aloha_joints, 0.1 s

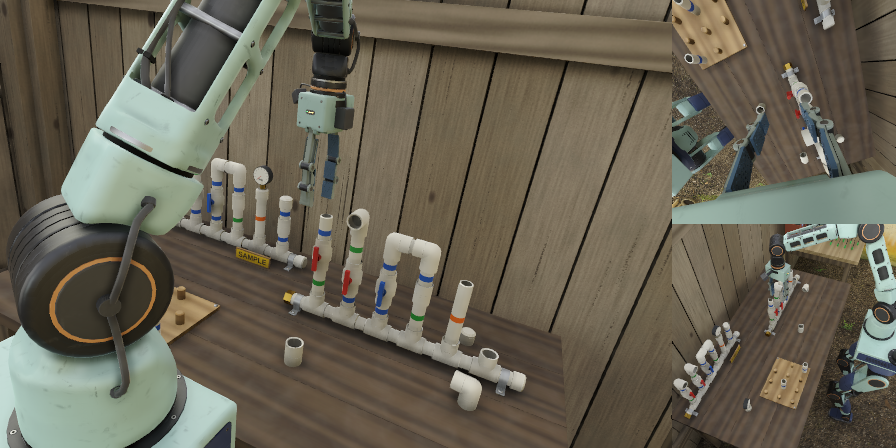R joints 25 28 43 89 -21 70 -61, 538 47 307, 1 -1 -100, 99 -13 1, 58. Torso joints 395. Base. Camera -177 -302 564, 85 36 -37, 43 -89 12
[0.445, 0.494, 0.755, 1.562, -0.367, 1.224, -1.065, 0.42, 0.395, 0.000, 0.000, 0.000]

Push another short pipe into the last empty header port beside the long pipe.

[0.359, 0.449, 0.738, 1.634, -0.326, 1.183, -0.838, 0.38, 0.395, 0.000, 0.000, 0.000]
